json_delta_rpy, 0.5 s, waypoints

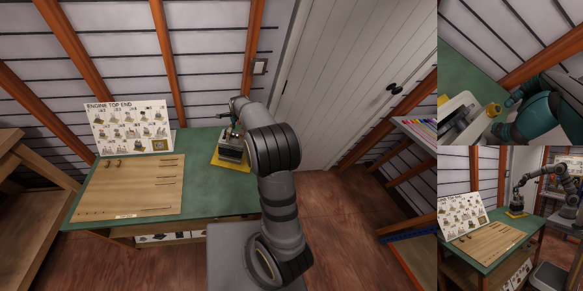R 595 43 224, 0 -1 -100, 99 -16 0, 15, tips 12 20 104, 13 59 105, 5 36 62. Base. Camera 17 154 745, 65 -4 -76, -6 -100 0

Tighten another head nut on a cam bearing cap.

{"arm": {"position": {"x": -49.1, "y": 33.0, "z": 27.3}, "rotation": {"roll": 0.9, "pitch": -0.3, "yaw": 11.9}, "grip": 0.20, "thumb": {"thumb_x": 0.2, "thumb_y": -0.2, "thumb_z": 0.0}, "index": {"index_x": 0.6, "index_y": -0.5, "index_z": 0.0}, "middle": {"middle_x": 0.0, "middle_y": 0.0, "middle_z": 0.1}}, "base": {"forward": 0.0, "left": -0.1, "turn_left": 0.0}}
